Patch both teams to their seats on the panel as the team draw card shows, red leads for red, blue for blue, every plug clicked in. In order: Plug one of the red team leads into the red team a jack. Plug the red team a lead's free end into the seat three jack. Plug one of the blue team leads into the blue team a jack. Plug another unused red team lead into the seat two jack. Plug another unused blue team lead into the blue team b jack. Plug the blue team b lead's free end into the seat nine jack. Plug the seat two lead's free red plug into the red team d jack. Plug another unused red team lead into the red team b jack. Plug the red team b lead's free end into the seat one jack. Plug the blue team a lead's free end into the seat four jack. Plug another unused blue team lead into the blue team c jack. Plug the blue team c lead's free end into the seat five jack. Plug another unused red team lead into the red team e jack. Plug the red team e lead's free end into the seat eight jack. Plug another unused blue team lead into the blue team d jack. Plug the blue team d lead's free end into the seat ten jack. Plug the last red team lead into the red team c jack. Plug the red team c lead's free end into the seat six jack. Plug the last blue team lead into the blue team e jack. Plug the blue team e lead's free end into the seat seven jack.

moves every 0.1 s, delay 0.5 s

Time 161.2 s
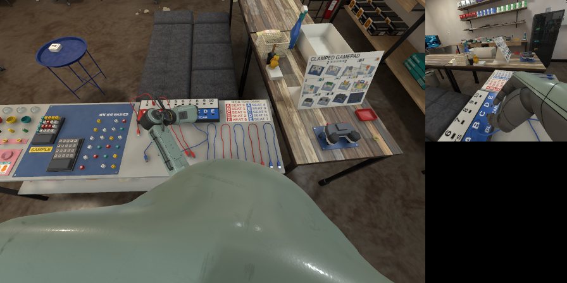C562 R471674388496577564599497510011t520535649i521577650m508553589r487548580e484658276

R529492486491480492500
R529492486490480491500
R528492486490480491500
R528492486490480492500
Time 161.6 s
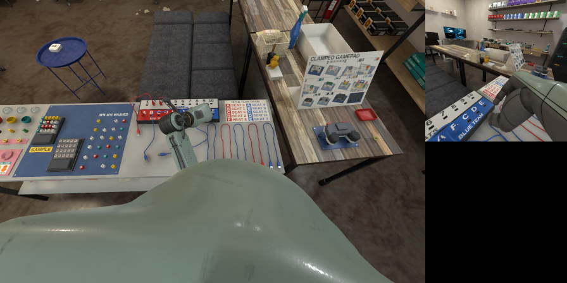C562 R485669379489586549591489540011t519535649i521577650m508553589r487548580e494662264

R529492485490480492500
R531493484490480491500
R532495483490480491500
R532500483491481492500
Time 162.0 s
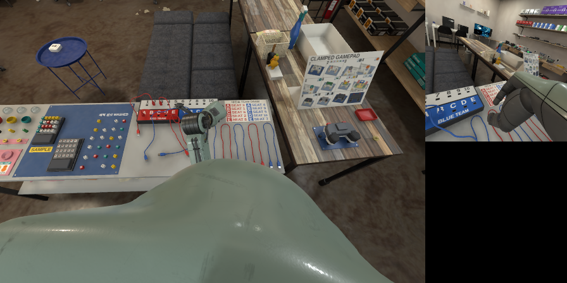C562 R498666371487594531573487568011t519535649i521578650m508553589r487548580e499663258

R531505483492483493500
R527509485493488495500
R522511488496493497500
R512507493498497498500
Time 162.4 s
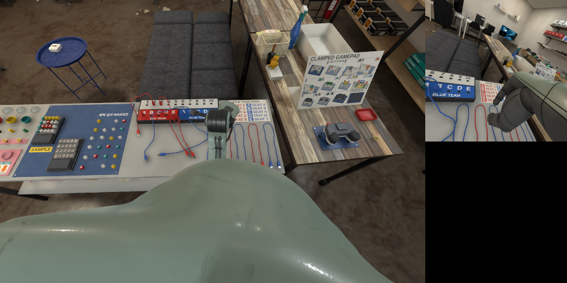C562 R511663363492599513547492588011t519535649i521578650m508553589r487548580e501663260

R503502498499499499500
hold
hold
hold
